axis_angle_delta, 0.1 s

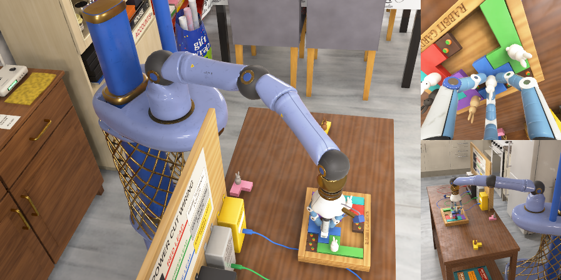R 686 -70 52, -3 1 -100, -59 -81 1, 21, tips 0 -18 145, 16 9 145, -16 10 145. Base. Camera 1017 -794 1122, -52 52 -68, 77 63 -11

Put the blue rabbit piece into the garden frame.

position: 0.0 0.0 0.6; gripper: 3.3; thumb: 0.0 -0.6 0.1; index: 0.6 0.3 0.1; middle: -0.5 0.3 0.1
base: 0.0 0.0 0.0
